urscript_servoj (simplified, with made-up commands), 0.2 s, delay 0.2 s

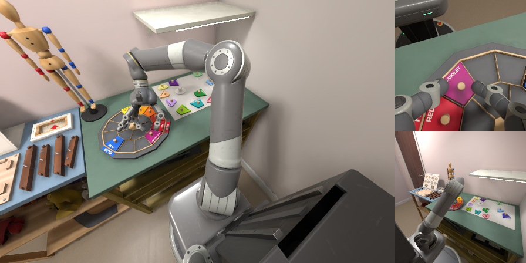R joints 43 37 68 93 -47 118 -80, 461 102 76, -53 23 -82, 38 93 2, 34, tips 0 -30 176, 30 122 159, 0 28 178, -30 122 159. Torso joints 513. Base. Camera 4 117 555, 52 -32 -79, -52 -85 0
servoj([0.7519, 0.6468, 1.1828, 1.6285, -0.8173, 2.0567, -1.3914])
rq_move(198)
set_thumb([0.000, -0.030, 0.176])
set_index([0.030, 0.122, 0.159])
set_middle([0.000, 0.028, 0.178])
set_ring([-0.030, 0.122, 0.159])
set_torso([0.513])
set_base([0.000, 0.000, 0.0000])

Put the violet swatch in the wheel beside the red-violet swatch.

servoj([0.9394, 0.5589, 1.1585, 1.6724, -0.6136, 1.9307, -1.2137])
rq_move(197)
set_index([0.030, 0.124, 0.157])
set_ring([-0.030, 0.124, 0.158])
